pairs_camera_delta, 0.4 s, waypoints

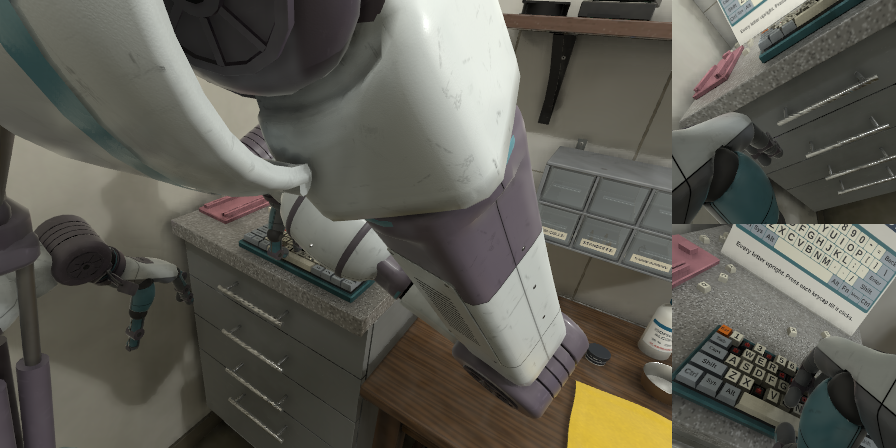R -90 64 791, -15 91 38, 64 -20 74, 8, tips 24 37 133, 27 78 133, 9 54 92. L -350 187 779, -8 87 49, -36 43 -83, 119, tips 22 14 152, 30 -130 154, 6 -130 154. Base. Camera 1332, 7 -88 -47

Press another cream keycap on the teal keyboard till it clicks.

R: position x=+15 y=-19 z=-3 rotation rx=+2.3 ry=-4.1 rz=-4.9 grip=+1 thumb thumb_x=+0 thumb_y=-1 thumb_z=+0 index index_x=-1 index_y=+3 index_z=+4 middle middle_x=+0 middle_y=+0 middle_z=+0 | L: position x=+0 y=-1 z=+1 thumb thumb_x=+0 thumb_y=+0 thumb_z=+0 middle middle_x=+0 middle_y=+0 middle_z=+0 | base forward=+0 left=+0 turn_left=+0.0
